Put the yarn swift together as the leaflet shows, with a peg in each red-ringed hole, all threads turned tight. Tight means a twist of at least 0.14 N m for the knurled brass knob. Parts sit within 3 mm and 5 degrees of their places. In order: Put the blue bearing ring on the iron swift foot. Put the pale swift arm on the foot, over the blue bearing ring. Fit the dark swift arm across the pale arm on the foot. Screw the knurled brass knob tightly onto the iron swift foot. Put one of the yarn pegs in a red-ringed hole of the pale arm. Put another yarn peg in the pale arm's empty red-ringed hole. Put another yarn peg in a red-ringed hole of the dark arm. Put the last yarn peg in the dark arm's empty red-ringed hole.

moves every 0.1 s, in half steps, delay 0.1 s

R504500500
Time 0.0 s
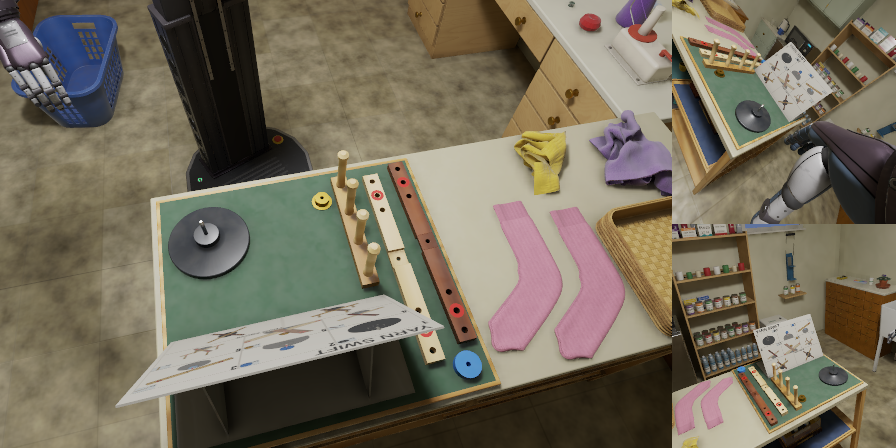C559 R380638404500600500560500420081t513490603i518589604m503590605r489590602l476588586e331569472

B503501503
B509502509
B518504519
B528507529
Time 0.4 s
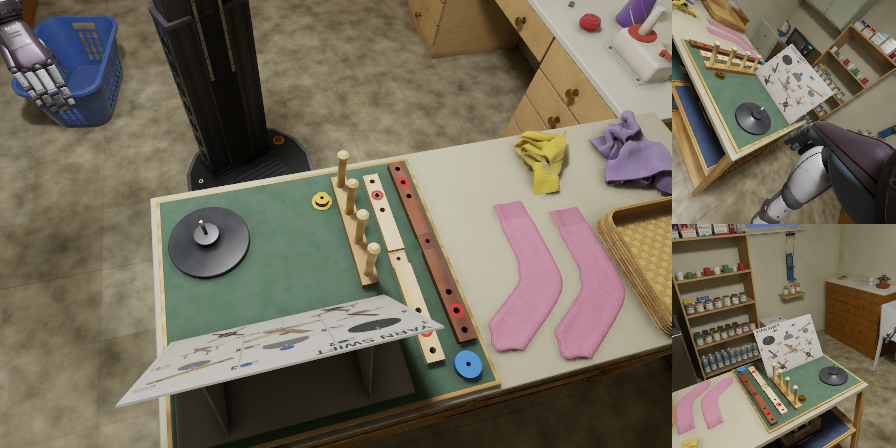C559 R385638400501600500562499421081t513490603i518589604m503590605r489590602l476588586e335569467

B537510538
B544512545
B550514551
B555515557
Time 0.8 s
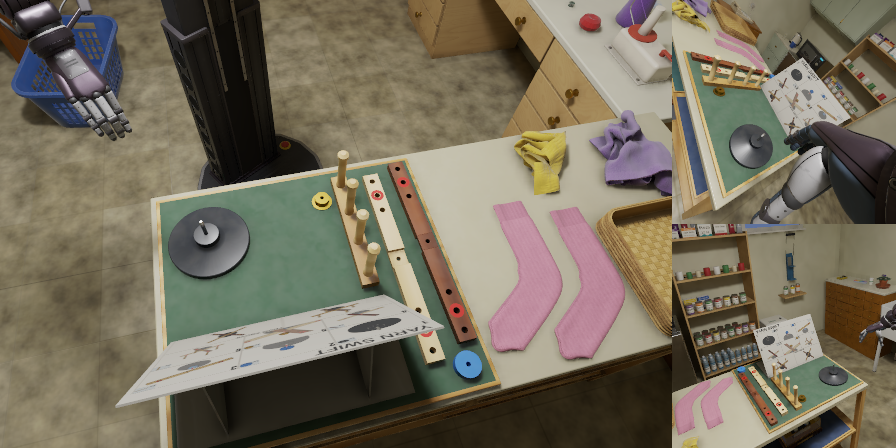C559 R419639383500600500572500431081t513490603i518589604m503590605r489590602l476588586e360569443

B559517562
B562518566
B564519567
B566520569
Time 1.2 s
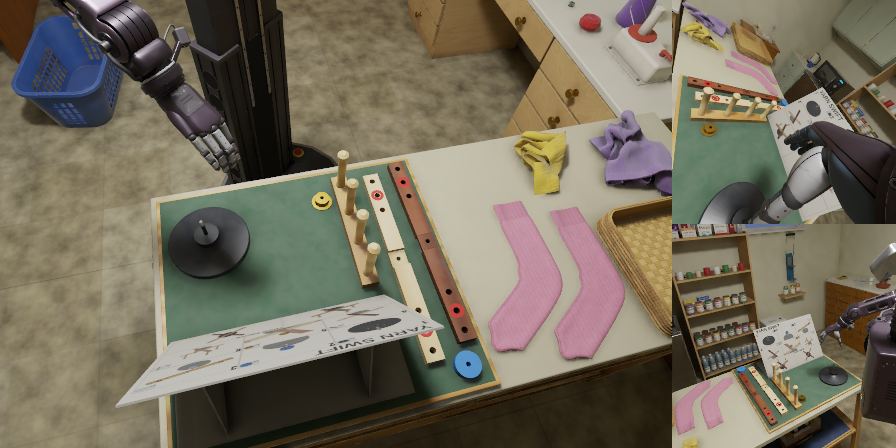C559 R469639368500600500584500446081t513490603i518589604m503590605r489590602l476588586e399569416

B566520569
B562518565
B560517562
B555516557
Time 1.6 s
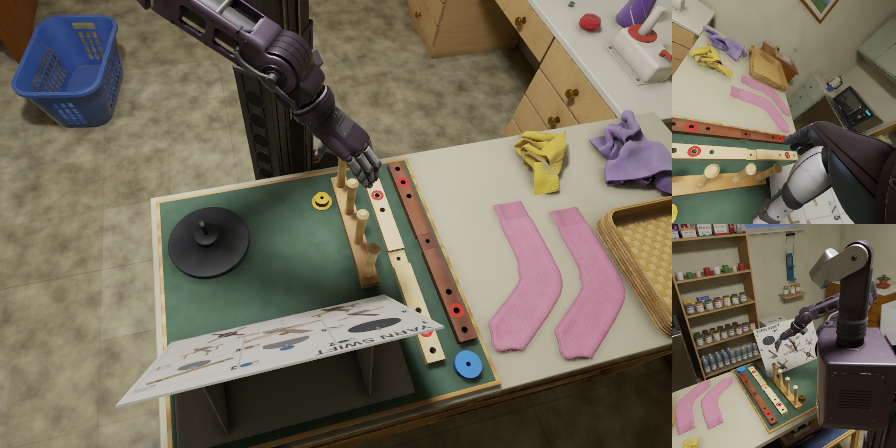C559 R524639363500600500593500464081t513490603i518589604m503590605r489590602l476588586e445569396

B550514552
B542511544
R496498504 B535509537
B527507529
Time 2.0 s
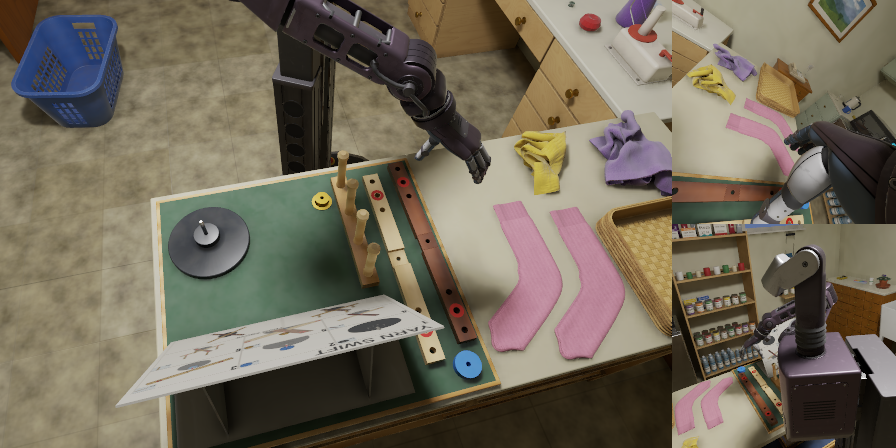C559 R562639366500600500597500478081t513490603i518589604m503590605r489590602l476588586e479569387

B519505519
B509502509
hold
hold
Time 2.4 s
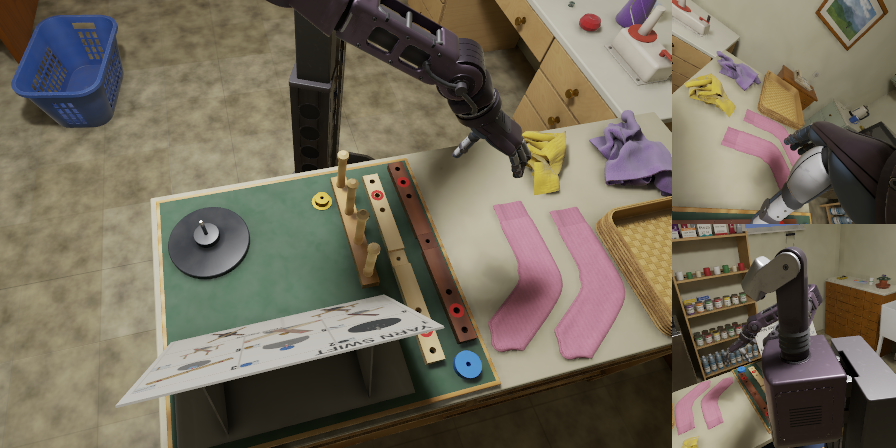C559 R571639368500600500598500481081t513490603i518589604m503590605r489590602l476588586e488569386

hold
hold
hold
hold
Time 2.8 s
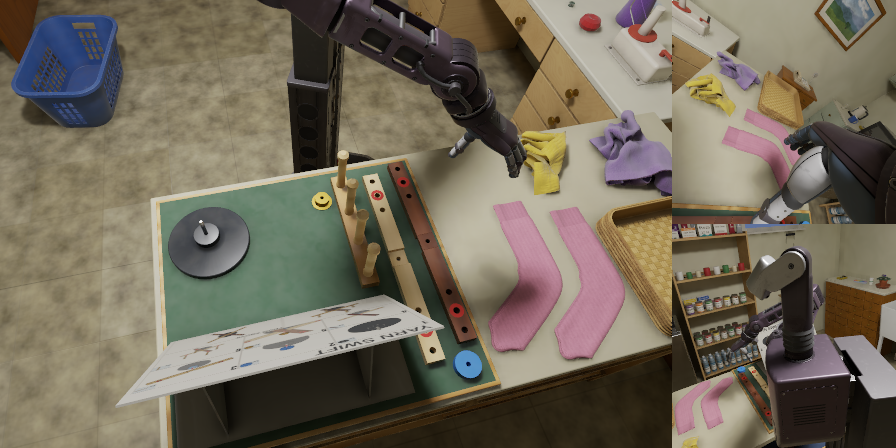C559 R570638368500600500598500481081t513490603i518589604m503590605r489590602l476588586e488569386

hold
hold
hold
R502506502e500508500
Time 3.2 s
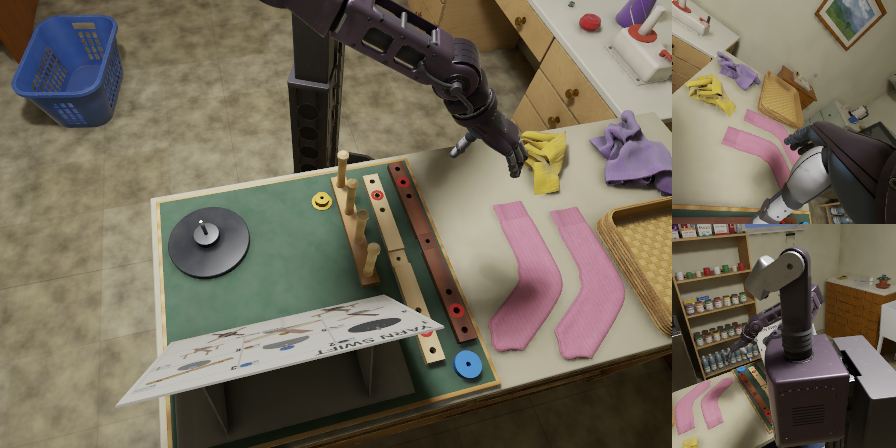C559 R570638368500600500598500481081t513490603i518589604m503590605r489590602l476588586e488569386

R504518502e500518500
R504530502e500532500
R502542502e500544500
R502550502e500550498
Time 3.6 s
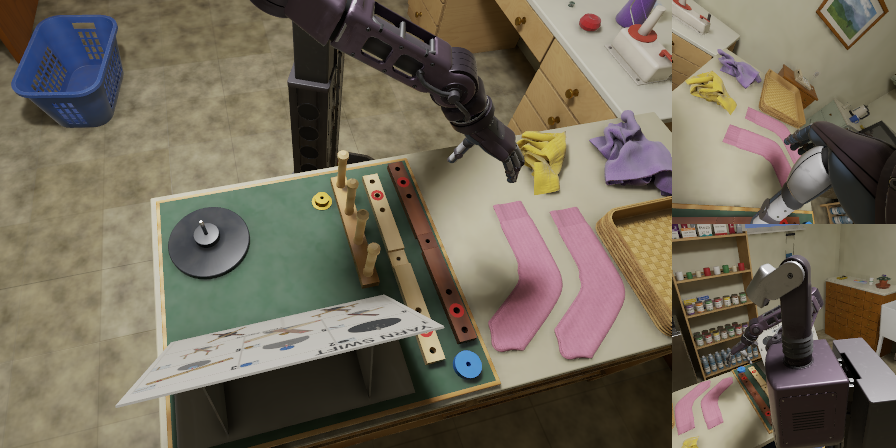C559 R571644368500600500598500481081t513490603i518589604m503590605r489590602l476588586e488574386

R502556504e504548496
R502556504e504546496
R502550502e502546498
R502542502e500546500
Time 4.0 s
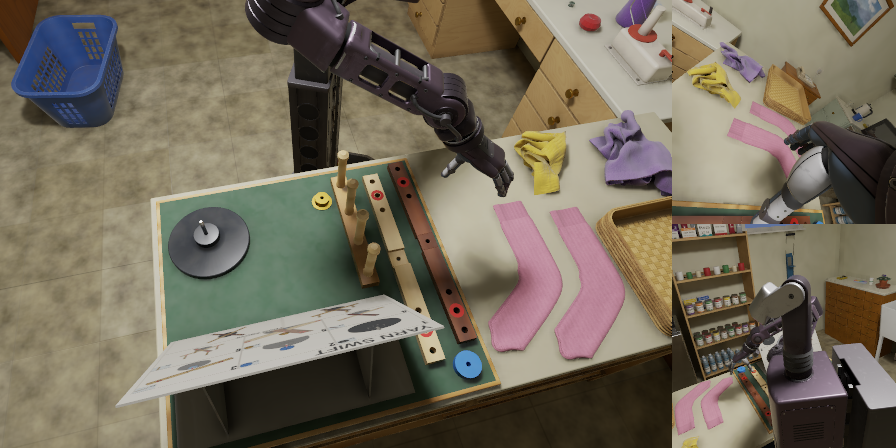C559 R570655368500600500598500481081t513490603i518589604m503590605r489590602l476588586e489584385

R502540502e500544500
R502540502e500544500
R502542502e500544500
R504544502e502544500
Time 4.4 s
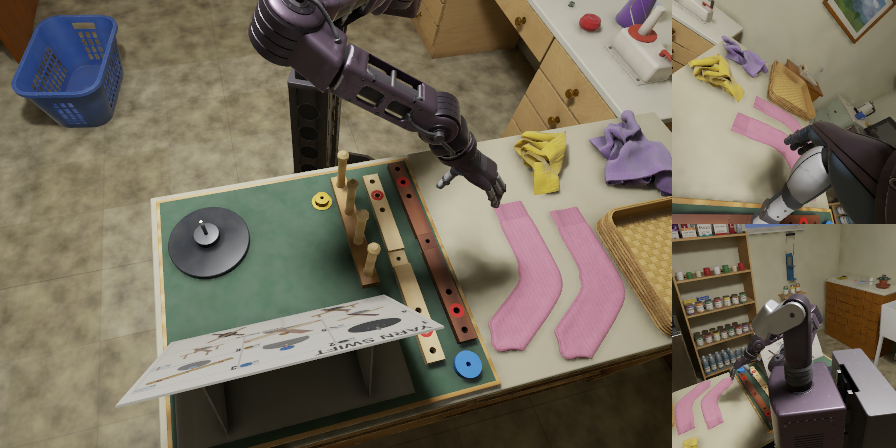C559 R570664368500600500598500481081t513490603i518589604m503590605r489590602l476588586e489593386

R502548502e502546498
R502544504e500544500
R502542502e500546500
R502542502e500546500
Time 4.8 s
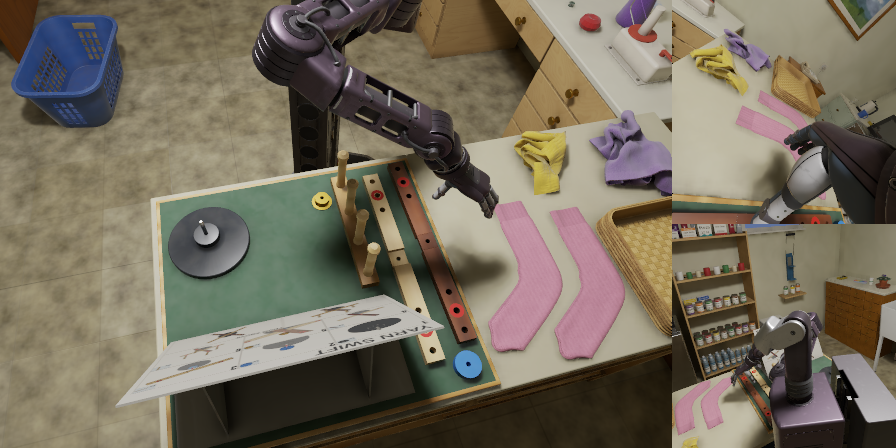C559 R570673368500600500598500481081t513490603i518589604m503590605r489590602l476588586e489601386

R502544502e500546500
R502546502e500546500
R502542502e500548500
R502532502e498542502
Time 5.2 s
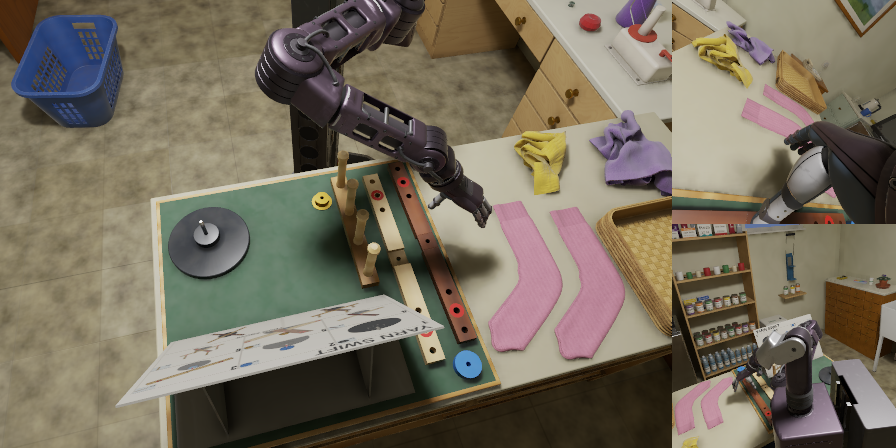C559 R570682368500600500598500481081t513490603i518589604m503590605r489590602l476588586e488611386

R502520502e498530502
hold
hold
hold
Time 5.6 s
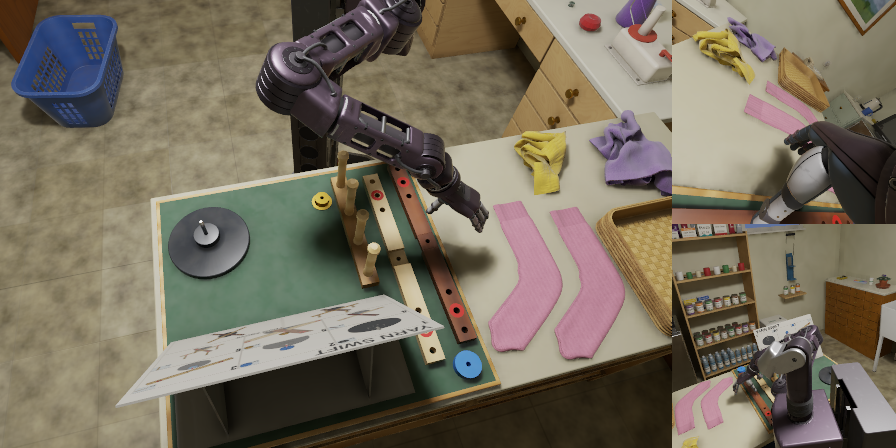C559 R570684368500600500598500481081t513490603i518589604m503590605r489590602l476588586e488614386

hold
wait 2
Ri501500500r500489501l500497502
Rm501500500r500467495l501480506
Ri502500500m502500500r501449473l505453495
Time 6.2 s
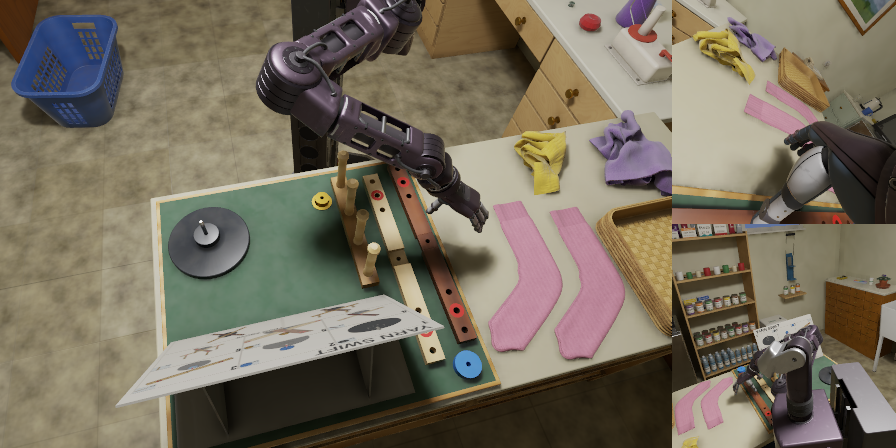C559 R570684368500600500598500481081t513490603i518589604m504590605r489576603l477582589e488614386

Rr502457459l506449471
Rr502479460l504468461
Rr501495481l501491473
Rl500501487
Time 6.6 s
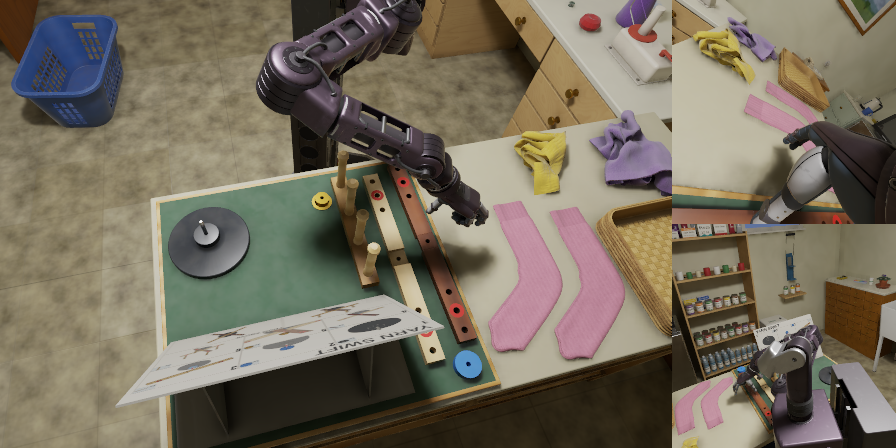C559 R570684368500600500598500481081t513489603i520589604m505590605r492534559l482532555e488614386

Rt500502501i500498501m500498500r500500497
R503502486500504500500t500512501i500492501m500488500
R503504464500508500500i500492501
R503508432500518500500t500506500i500495500m500495500
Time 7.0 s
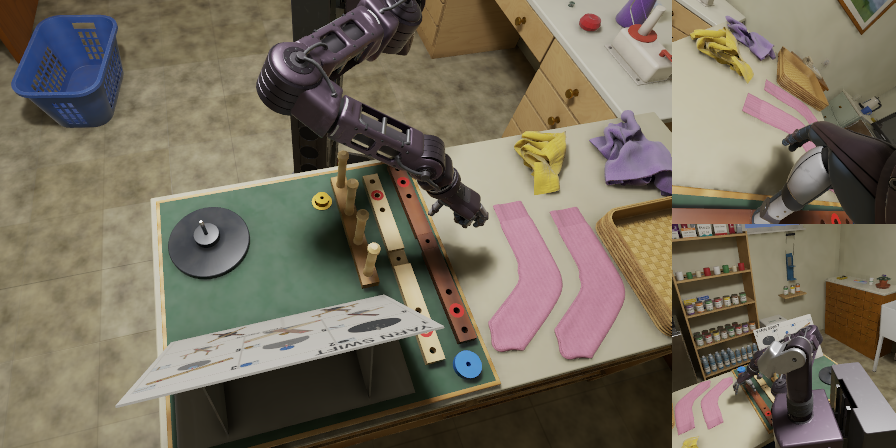C559 R571685365500600500598500479070t513499605i520582606m505580605r492534556l482533551e489615385

R504510406500526500500t500503500i500496500m500496500
R505512384498534500500t500502500i500501500m500499500
R505514370498540502500t500509501i500498501m500496500r500500499l500500499
R503514362498546502500t500502500i501500500m500499500e549530466
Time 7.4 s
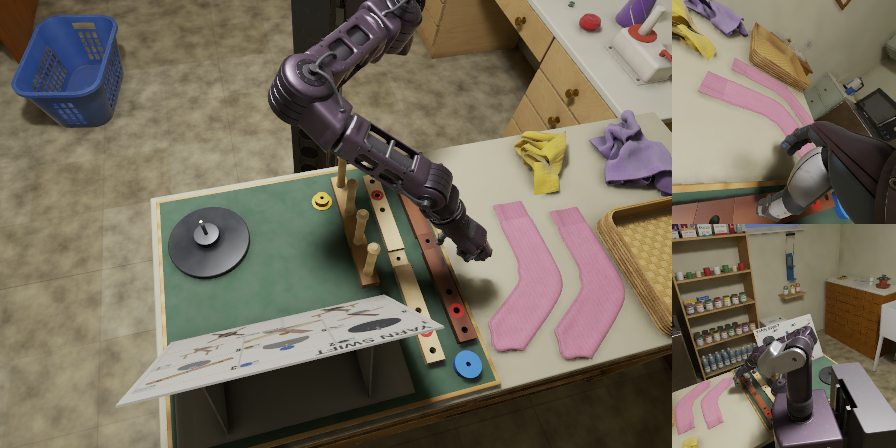C559 R571687343500600501591500458063t513503605i520580606m505577605r492533556l482533550e495617380

R503514362498548500500t500507500i500496500m500496500
R503512364498546500500t500496500m500501500
R503512364498544500500t500496500m500501500r500500501
R505512378498538500500
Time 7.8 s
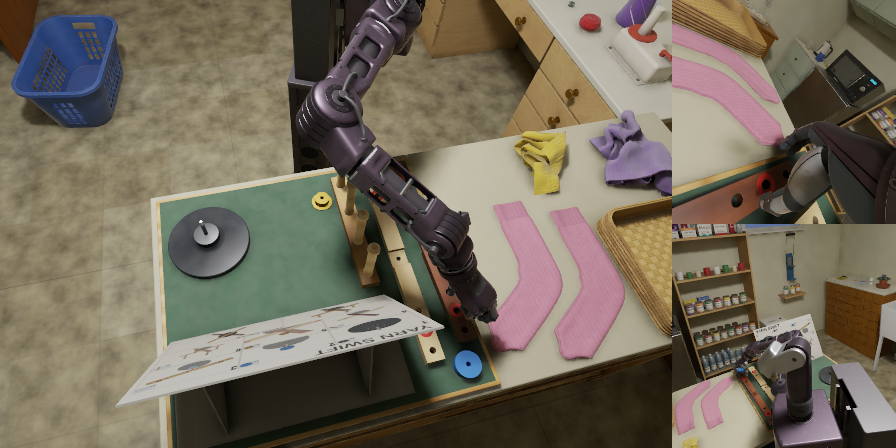C559 R572690315500600501574501432060t513504605i520577606m505576605r492533555l482533550e508624373

R504510394498532500500
R501506418498524502500
R502504442496516502500
R501500470496508500500
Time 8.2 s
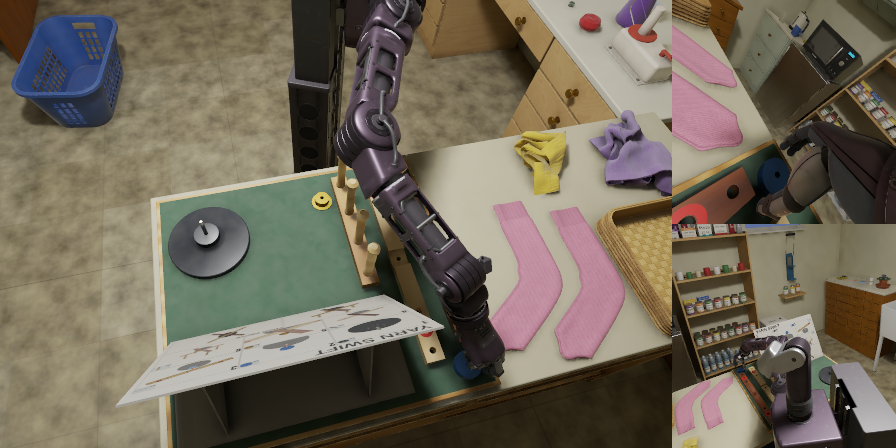C559 R572692298500600501561501421062t513502605i520577606m505577605r492533556l482533550e522630369

hold
R500498500
hold
hold
hold
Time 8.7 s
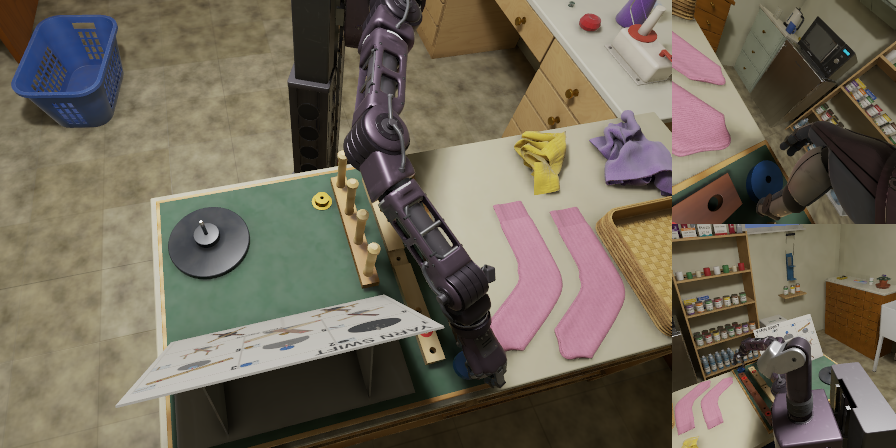C559 R572692296500600500560500420062t513502605i520577606m505577605r492533556l482533550e524630369

hold
hold
hold
R500498506
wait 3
R500516504i500501500m500499500
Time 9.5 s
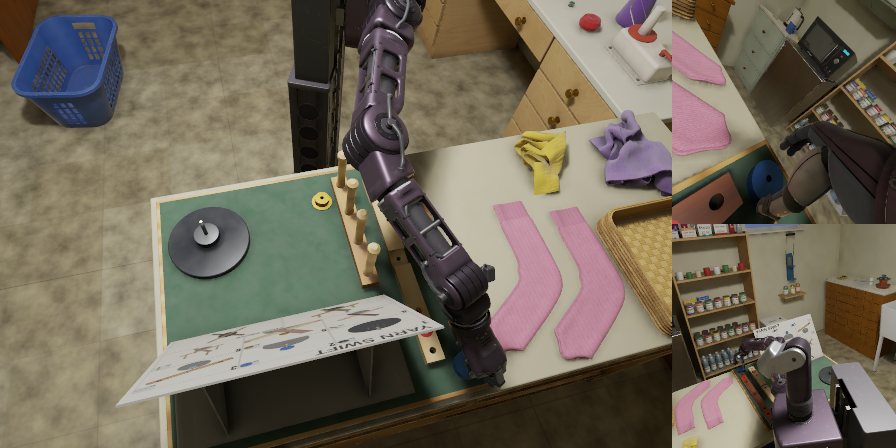C559 R572692296500600500560500420062t513502605i520577606m505577605r492533556l482533550e523630369

R496532504t500506500i500498500m500496500r500500499
R496540504t500501500i500499500m500499500
R500534504500502502500t500508500i500497500m500496500
R502520504t500498500i500500499m500501500
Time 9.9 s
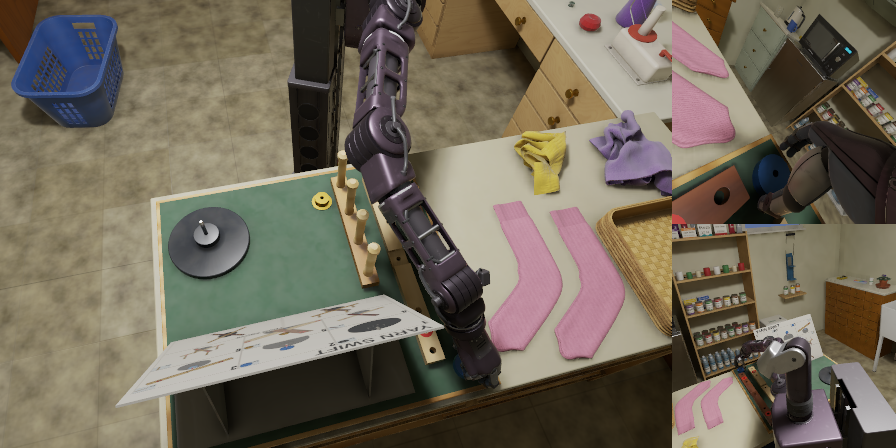C559 R571698296500600500560500420058t513505605i520576606m505575605r492533555l482533550e525632369

R502506504500500500500
R500500504i500501500r500500501
hold
hold
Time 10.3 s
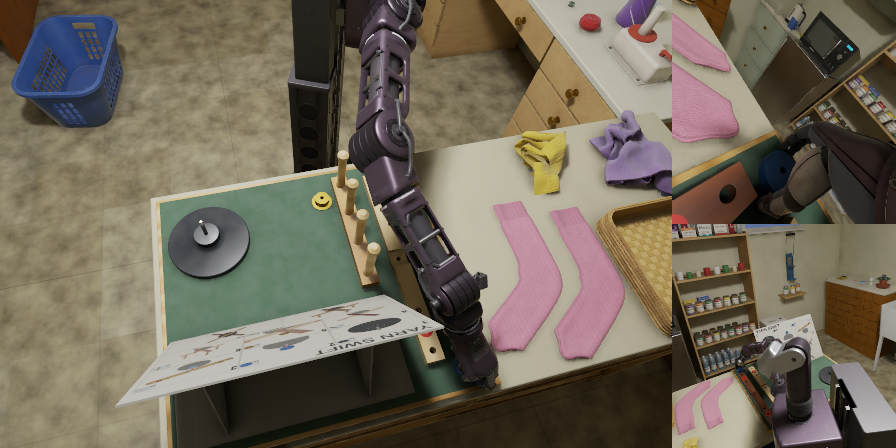C559 R571700296500600500560500420059t513504605i520576605m505575605r492533555l482533550e526633369

Rt500503500i500495500m500495500
hold
Ri500496500m500495500
Rt500503500i500495500m500495500
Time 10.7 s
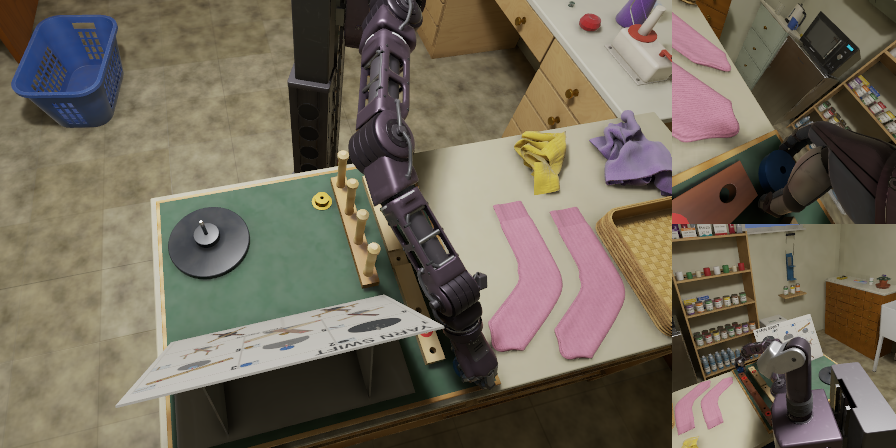C559 R571700296500600500560500420052t513506605i520571605m505571605r492533556l482533550e526633369

Rt500503500i500495500m500495500
Ri500495500m500495500
Rt500503500i500495500m500495500
Rt500499500i500495500m500499500
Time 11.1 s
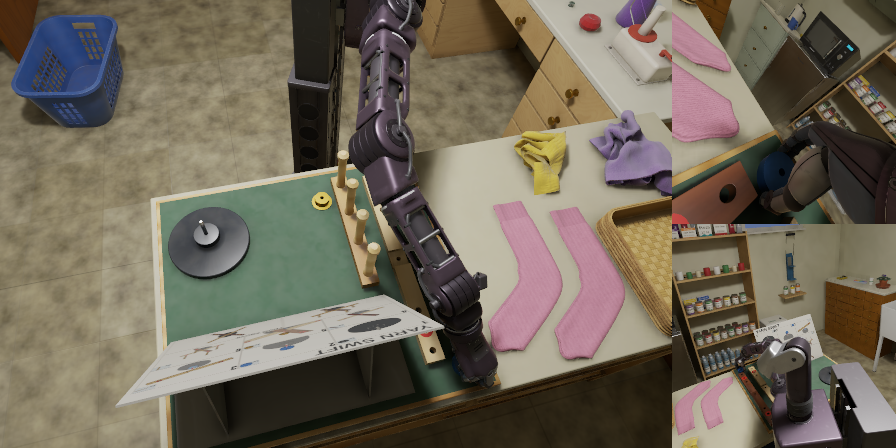C559 R571700296500600500560500420045t513508605i520565605m505566606r492533556l482533550e526633369

Ri500495500
Rt500503500i500499500m500497499
Rt501514499i500496499m500493498r500500498l501500499
Rt501523497i499492498m500490497l501500498
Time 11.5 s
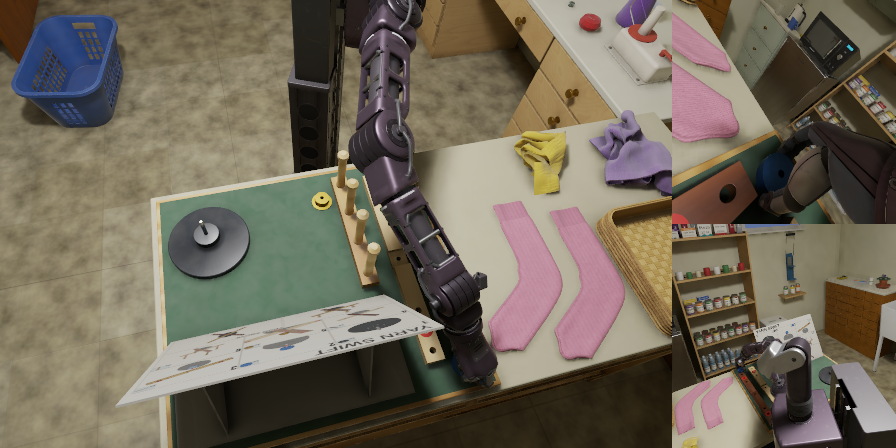C559 R571700296500600500560500420043t513508605i520563605m505564605r492533555l482533550e526633369

R500486504t501524496i499490498m500489497r500500497
R500468508t501524496i499488498m500487497l501500498
R497448520r500500498l500500498
R493436538r500500498
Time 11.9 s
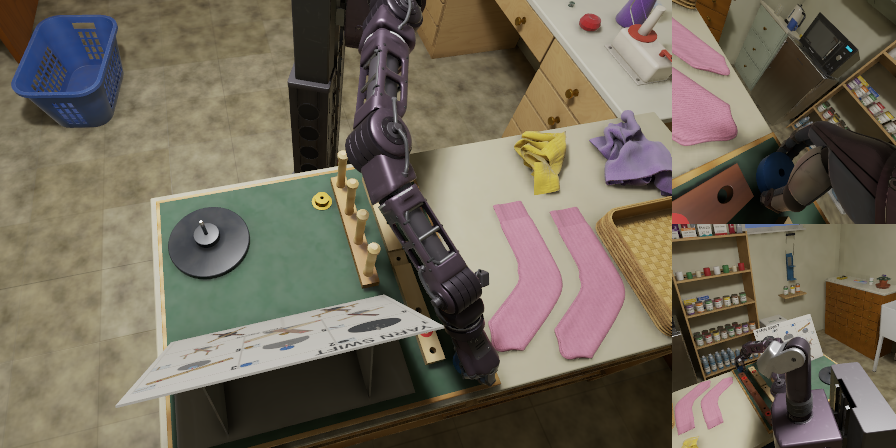C559 R571695298500600500560500420041t513509605i520562605m506564605r492533553l483533547e522630369

R488424556t501524495r500500498l500500498
R483416571
R481410579502500500500r500500498l500501498e419466531
R481412583
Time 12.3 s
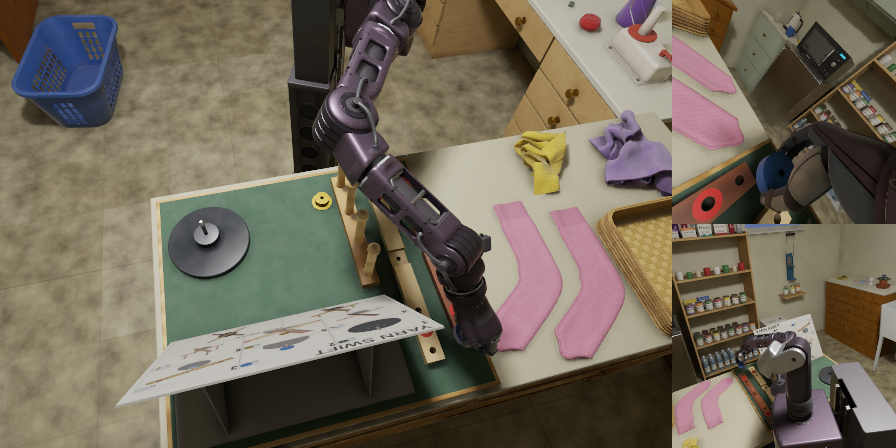C559 R568679310500600500559500420041t513509605i520562605m506564605r492533550l482533545e506622374

R483416579
R485424575r500501498l500501499
R487438564
R490452550
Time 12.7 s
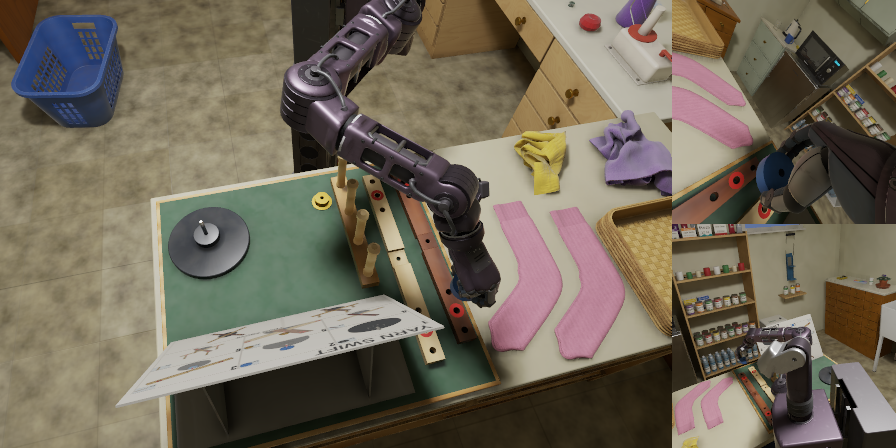C559 R564664324500600500559500419041t513509604i520562605m506564605r492534548l482535544e495616381

R495470532
R499486516
R502496506t502524495r500501499
hold
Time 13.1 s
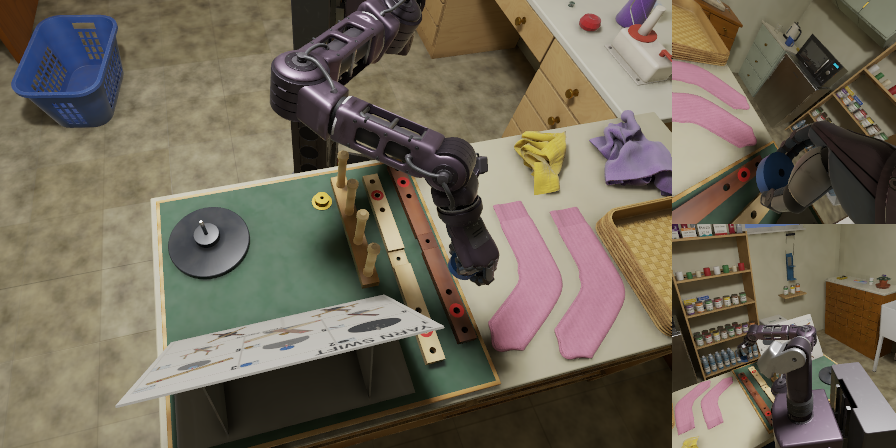C559 R563660328500600500559500420041t513509604i520562605m506564605r492534548l482535543e492615383

hold
hold
Rt502524496r499501500
R504500500
hold
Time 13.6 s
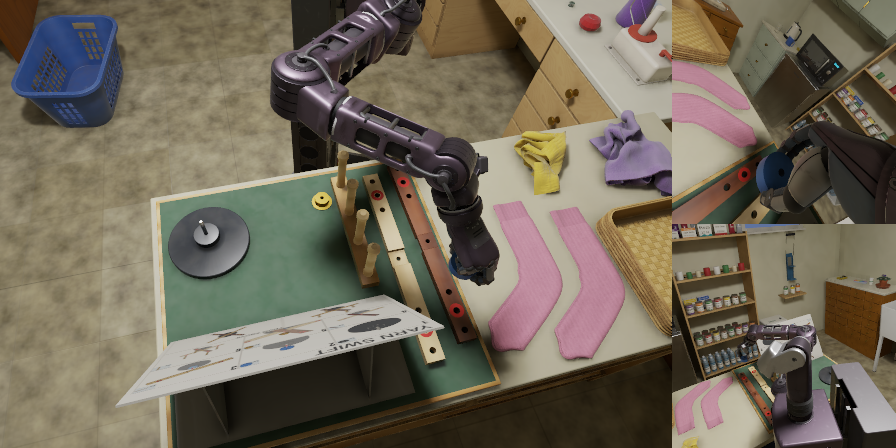C559 R563660328500600501559501420041t514509604i520562605m506564605r492535547l482535543e492615383

hold
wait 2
R502500502
Re500492500
Re500482498
